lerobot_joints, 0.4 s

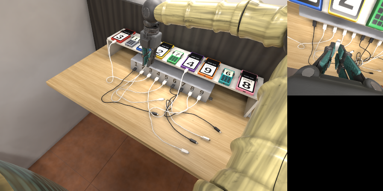R joints 109 33 68 93 105 78 -101, 802 -113 967, 0 0 -100, -41 -91 0, 11. Torso joints 614. Camera 145 -172 1427, 68 7 -73, 16 -98 6
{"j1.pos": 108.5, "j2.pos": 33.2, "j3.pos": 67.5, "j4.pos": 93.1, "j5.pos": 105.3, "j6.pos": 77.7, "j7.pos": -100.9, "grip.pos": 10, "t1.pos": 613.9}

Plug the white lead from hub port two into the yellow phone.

{"j1.pos": 107.7, "j2.pos": 33.0, "j3.pos": 67.3, "j4.pos": 91.4, "j5.pos": 104.9, "j6.pos": 77.3, "j7.pos": -103.0, "grip.pos": 0, "t1.pos": 613.9}
